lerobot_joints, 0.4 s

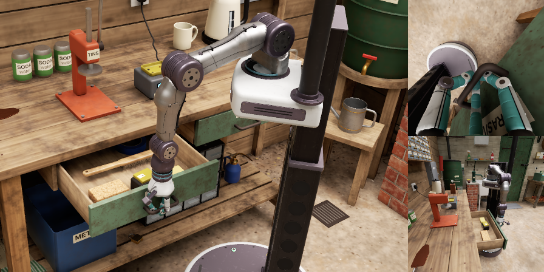R joints -43 94 83 3 89, 313 234 744, 1 1 -100, 70 -72 0, 2, tips 0 -9 122, 6 4 121, -6 3 122. Torso joints 796. Camera 75 1545 1865, 8 -84 -54, -99 -15 8
{"j1.pos": -42.8, "j2.pos": 93.7, "j3.pos": 82.7, "j4.pos": 2.6, "j5.pos": 88.7, "grip.pos": 1, "thumb_x.pos": 0.0, "thumb_y.pos": -9.0, "thumb_z.pos": 121.9, "index_x.pos": 6.1, "index_y.pos": 3.5, "index_z.pos": 121.4, "middle_x.pos": -5.8, "middle_y.pos": 3.4, "middle_z.pos": 121.6, "t1.pos": 795.9}

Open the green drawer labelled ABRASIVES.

{"j1.pos": -43.3, "j2.pos": 93.2, "j3.pos": 84.0, "j4.pos": 2.4, "j5.pos": 89.1, "grip.pos": 5, "thumb_x.pos": 0.0, "thumb_y.pos": -14.9, "thumb_z.pos": 121.8, "index_x.pos": 11.1, "index_y.pos": 6.5, "index_z.pos": 121.4, "middle_x.pos": -10.8, "middle_y.pos": 6.3, "middle_z.pos": 121.5, "t1.pos": 796.2}
